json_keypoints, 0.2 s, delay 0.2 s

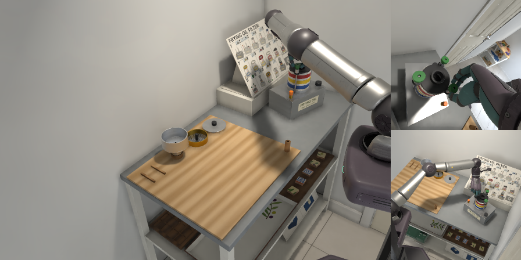R 406 -535 1114, -1 0 -100, -97 -26 1, 21, tips 15 27 125, 23 65 125, 6 63 126, -10 42 56, -22 42 51. Base. Camera 198 854 1769, 39 -71 -59, -90 -42 -8
{"arm": {"points": [406.6, -535.1, 1233.6, 426.0, -529.7, 1113.5, 386.0, -540.5, 1113.7], "thumb": [15.5, 27.3, 124.5], "index": [23.4, 64.6, 125.1], "middle": [5.6, 62.7, 125.5], "ring": [-10.1, 42.3, 56.0], "little": [-21.9, 41.8, 50.8]}, "base": [0.0, 0.0, 0.000]}

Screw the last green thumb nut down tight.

{"arm": {"points": [406.6, -534.8, 1233.7, 430.7, -527.9, 1113.7, 382.3, -540.5, 1113.7], "thumb": [15.5, 23.3, 124.5], "index": [23.6, 67.8, 125.0], "middle": [5.6, 69.0, 125.3], "ring": [-10.1, 40.3, 59.0], "little": [-21.9, 40.8, 51.8]}, "base": [0.1, 0.0, 0.000]}
